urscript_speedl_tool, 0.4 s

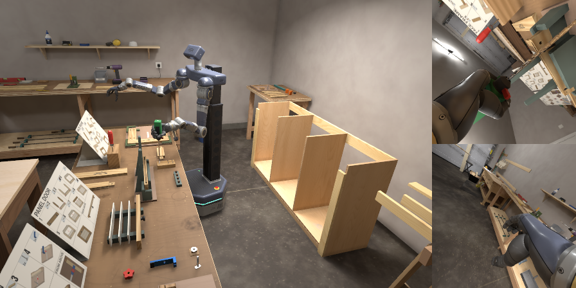R -952 690 2445, -37 93 3, -89 -37 26, 76, tips 15 1 125, 21 92 125, 4 92 126, -13 93 122, -27 91 108. L -353 673 1532, -4 -3 -100, 100 -7 -4, 0, tips 18 -36 119, 22 -50 122, 5 -43 120, -12 -48 119, -27 -59 109. Base. Camera 924, 1 42 91, 100 -3 0

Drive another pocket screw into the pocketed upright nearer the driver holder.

speedl(in_tool([0.001, 0.000, 0.000, 0.00, 0.00, 0.00]), a=5) # right
rq_move(52) # right
set_thumb([0.000, 0.000, 0.000]) # right
set_index([0.000, 0.000, 0.000]) # right
set_middle([0.000, 0.000, 0.000]) # right
set_ring([0.000, 0.000, 0.000]) # right
set_little([0.000, 0.000, 0.000]) # right
speedl(in_tool([-0.014, 0.001, 0.001, 0.00, 0.00, 0.00]), a=5) # left
rq_move(255) # left
set_thumb([0.000, 0.000, 0.000]) # left
set_index([0.000, 0.000, 0.000]) # left
set_middle([0.000, 0.000, 0.000]) # left
set_ring([0.000, 0.000, 0.000]) # left
set_little([0.000, 0.000, 0.000]) # left
set_base([0.000, 0.000, 0.000])
